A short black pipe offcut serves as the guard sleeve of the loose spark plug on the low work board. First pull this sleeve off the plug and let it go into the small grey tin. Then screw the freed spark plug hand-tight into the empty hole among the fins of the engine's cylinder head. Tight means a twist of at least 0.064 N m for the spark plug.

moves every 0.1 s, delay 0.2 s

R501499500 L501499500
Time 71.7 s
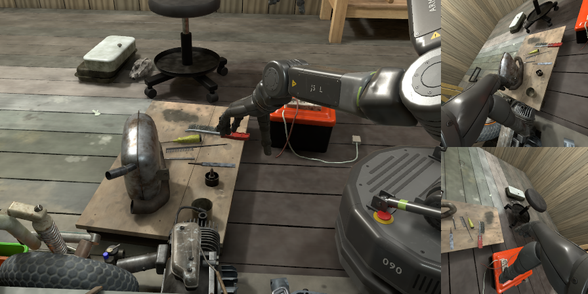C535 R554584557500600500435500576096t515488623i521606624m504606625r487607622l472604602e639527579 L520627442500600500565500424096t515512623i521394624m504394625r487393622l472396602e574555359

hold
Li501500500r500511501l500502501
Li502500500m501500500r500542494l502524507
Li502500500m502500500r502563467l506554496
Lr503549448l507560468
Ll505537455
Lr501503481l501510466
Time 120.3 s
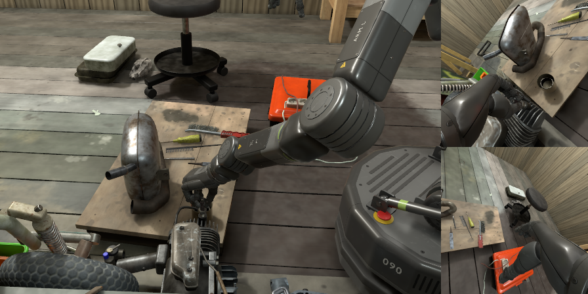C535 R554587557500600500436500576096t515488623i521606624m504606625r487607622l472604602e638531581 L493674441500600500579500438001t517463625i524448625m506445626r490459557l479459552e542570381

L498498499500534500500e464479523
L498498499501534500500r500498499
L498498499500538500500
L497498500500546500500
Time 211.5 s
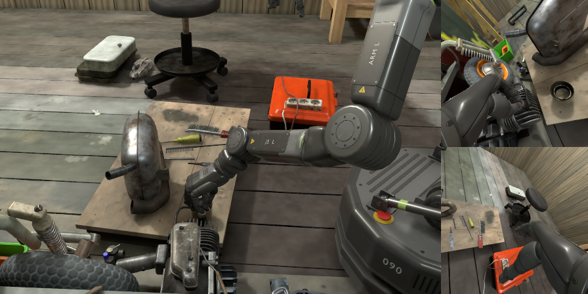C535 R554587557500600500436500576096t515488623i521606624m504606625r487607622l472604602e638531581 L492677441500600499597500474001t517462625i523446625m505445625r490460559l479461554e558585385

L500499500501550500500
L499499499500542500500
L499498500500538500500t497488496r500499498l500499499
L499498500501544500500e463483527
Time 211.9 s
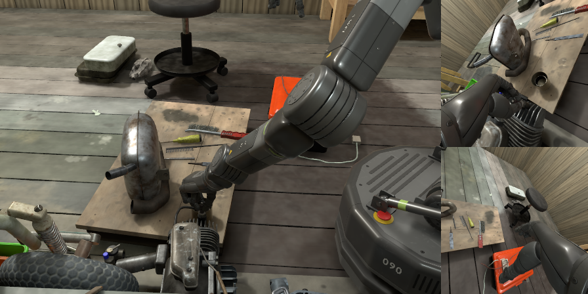C535 R554587557500600500436500576096t515488623i521606624m504606625r487607622l472604602e638531581 L492677441500600500565500424001t516462625i523447624m505446625r490459558l479460552e538568384

L498498500501552500500
L499498500499556500500r499498499l500499499
L499499500499558500500
L499499501499558500500
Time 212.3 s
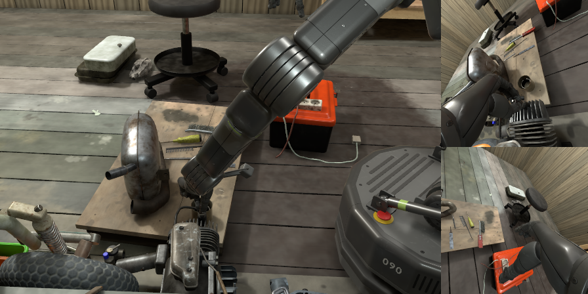C535 R554587557500600500436500576096t515488623i521606624m504606625r487607622l472604602e638531581 L492677441499600501502501400001t516462625i523447624m505445625r490458556l478458551e526564395

L499499501499556500500t496489496
L499498501499537500500
L500498501499516500500
L500498501500503500500t496491497i500503500m501506498
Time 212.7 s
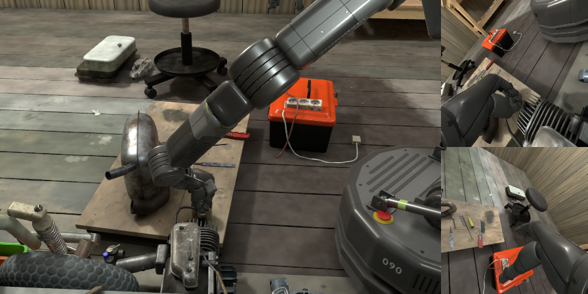C535 R554587557500600500436500576096t515488623i521606624m504606625r487607622l472604602e638531581 L492677440500600500436500423001t516462624i523446625m505445625r490457556l478458551e522571412

Lt496493497i500502500
hold
hold
Lm499506497
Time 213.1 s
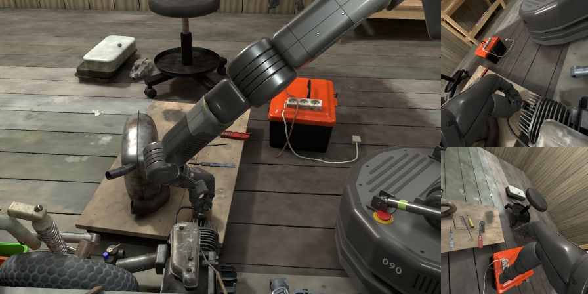C535 R554587557500600500435500576096t515488623i521606624m504606625r487607622l472604602e638531581 L492677440500600501434501425002t515462624i524446625m507444626r490457556l478458551e522571413

hold
L502499501
Lt499491497m500508497
Lt499492498m500507497
hold
L501499500
Lt499491497
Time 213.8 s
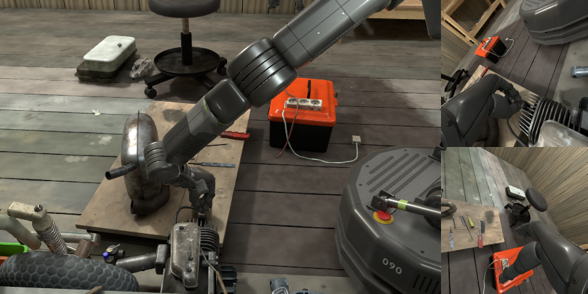C535 R554587557500600500436500576096t515488623i521606624m504606625r487607622l472604602e638531581 L492677441500600500434500425002t514463625i524447625m506445626r490457556l478458551e522571413

L501499500500498500500t500495499m500504499
L501499500499493500500t500499500i500501500m500501500
L501499500499485500500t500501500i500499500m500499500
L501499500500474500500t500502500i500498500m500498500
L501499500500463501500t500502500i500497500m500497500
L501499500500453501500t500502500i500497500m500497500
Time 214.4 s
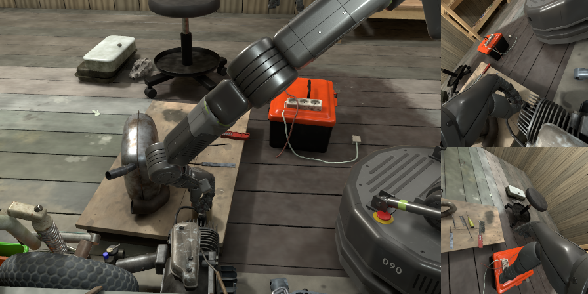C535 R554587557500600500436500576096t515488623i521606624m504606625r487607622l472604602e638531581 L492677441500600499445500417004t514464625i524447625m507444626r490457556l478458551e523569407

L501498500501448500500t500503499i500494500m500495499r500501502l500501501
L501498500501445500500t501502499m500497499r500502506l501503503
L501498500501447501500t501501500r500501504l501502506
L501499500500453501500t501500500r501503504l501501504
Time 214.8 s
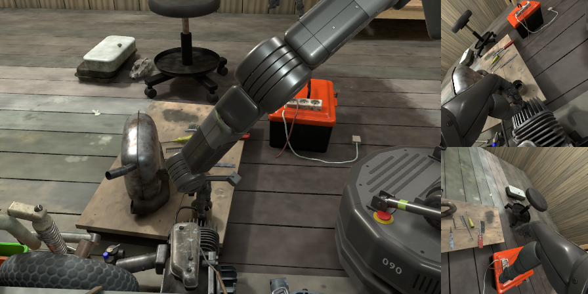C535 R554587557500600500436500576096t515488623i521606624m504606625r487607622l472604602e638531581 L492677441501600500507500400012t514467625i524441625m507439625r490458557l478459551e527564393

L501499499500458500500r501502504
L501499501500457500500l500500502
L501499500500453500500r500500502e550538489
L501498499500449501500r499500502l500500502
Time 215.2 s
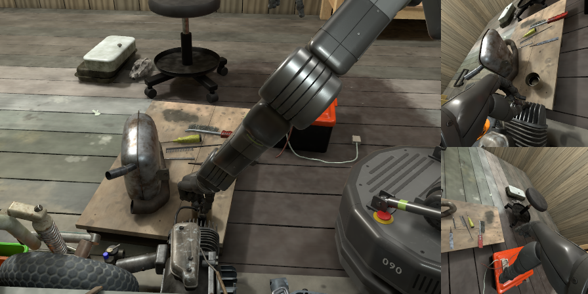C535 R554587557500600500436500576096t515488623i521606624m504606625r487607622l472604602e638531581 L493677441501600500566500425013t515468624i524439625m507439625r491461563l479460556e540570383

L499498499499447501500r499499501l500500502e551548515
L500498499499445501500r500499501
L499498501500444501500r500499501e535546542
L500499502500445501500
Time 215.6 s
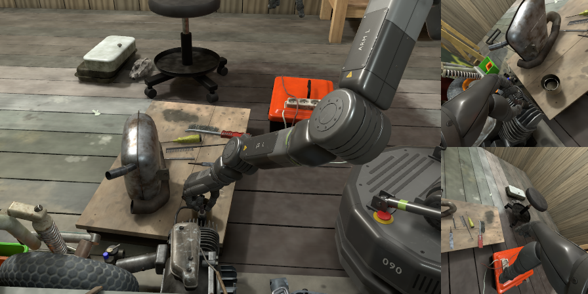C535 R554587557500600500436500576096t515488623i521606624m504606625r487607622l472604602e638531581 L492677440501600500600499496013t515468624i524439625m507439625r490460565l478460559e560587387

L499499503499445501500
L500499503499444500500e504528563
L500499503499445500500
L500499503499457500500
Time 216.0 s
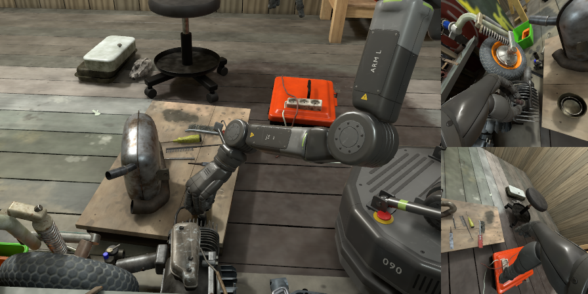C535 R554587557500600500436500576096t515488623i521606624m504606625r487607622l472604602e638531581 L493677440500600500580499559013t515468624i524439625m507439625r490460566l478460559e568602408

L500499504499477501500
L499498502499494501500
hold
L499498501500500500500
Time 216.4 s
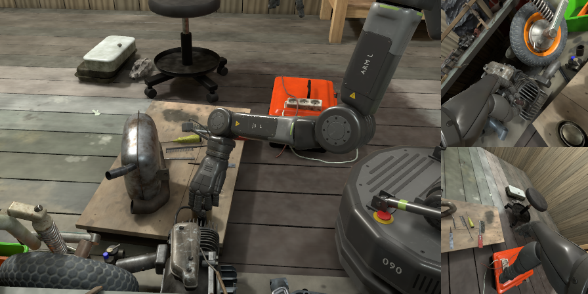C535 R554587558500600500436500576096t515488623i521606624m504606625r487607622l472604602e638531581 L493677440500600500543500590014t515468624i524439625m507439625r490460566l478460559e566604420

Lt500497500i500502500m500502500
L500499500500501500500t500495500i500504500m500504500
L500499500500503500500i500504500m500505500
L500499500500507500500t500495500i500504500m500505500
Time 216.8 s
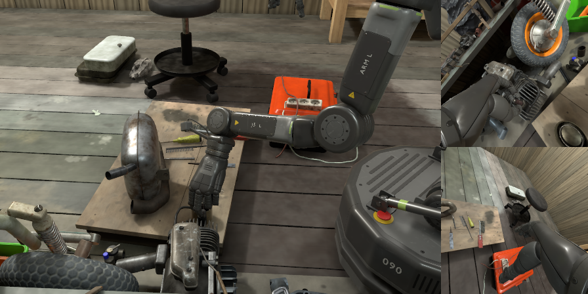C535 R554587558500600500436500576096t515488623i521606624m504606625r487607622l472604602e638531581 L493677441500600500543500590009t515465624i524441625m507441625r490460566l478460559e566604420

L500498500500512500500t500501500i500505500m500505500
L500499500500521500500i500503500m500505500
L501499500501530500500t500496499i499501500m500500499e504492466
L501499500501541500500t501491498i499502499m499501499r500500499l501500499
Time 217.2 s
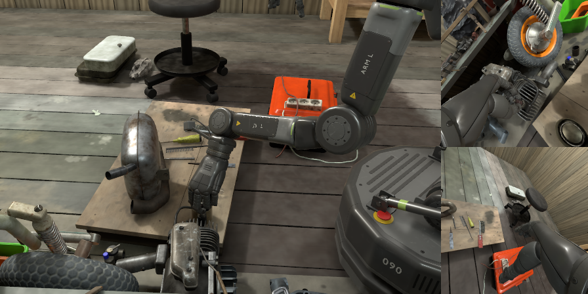C535 R554587558500600500436500576096t515488623i521606624m504606625r487607622l472604602e638531581 L492677441500600499554500584005t515465625i524445626m507445625r490460566l478460559e567604416

L501499500500550500500t501489497i499504498m499502498r500500497l501500497
L500499499500554501500i499505498e489469446
L500499499501556500500t500491497i498505498m500503499r500500497l501500497
L500499500501556500500t500490497i498506498m500503499r500500497
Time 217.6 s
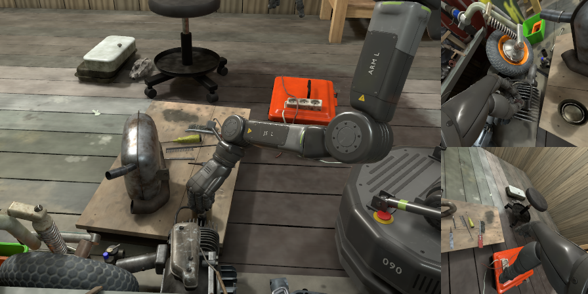C535 R554587557500600500436500576096t515488623i521606624m504606625r487607622l472604602e638531581 L493677441500600499592500540001t516462624i524444625m506446624r490460564l479460557e566596396

L500499500501555500500l500500498e457455468
L501499501501556500500t499489496r500500497l500500498
L501500501501554500500t498489496m501501500l500500498
L501499501501549500500i499507497r500499497l500499498
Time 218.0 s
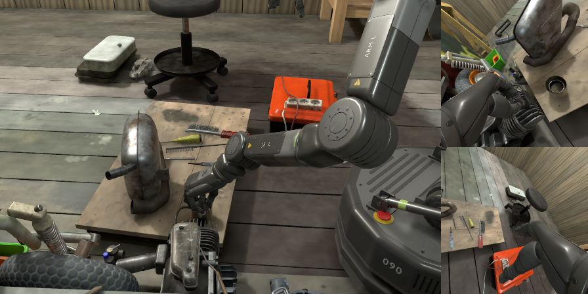C535 R554587557500600500436500576096t515488623i521606624m504606625r487607622l472604602e638531581 L492677440500600499590500455000t517462624i523444626m505449623r490460560l479460554e550578382

L501499501501543500500t496490496m501498501l500499498
L501499502501541500500e462480524
L501498502500546500500t493490496m500496502r500499499l500499499
L501498502500552499500
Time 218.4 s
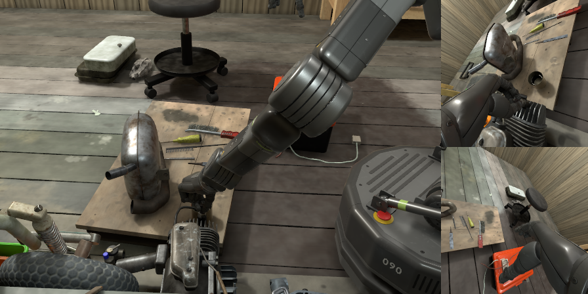C535 R554587557500600500436500576096t515488623i521606624m504606625r487607622l472604602e638531581 L492677440499600500551500414000t519461624i524444625m506451622r490459558l478459552e531564387

L501498502500555499500t498490497i498506498m500499501r500499499l500499499
L501499503500556499500
L502499504499555500500
L503499504499549500500r499499499
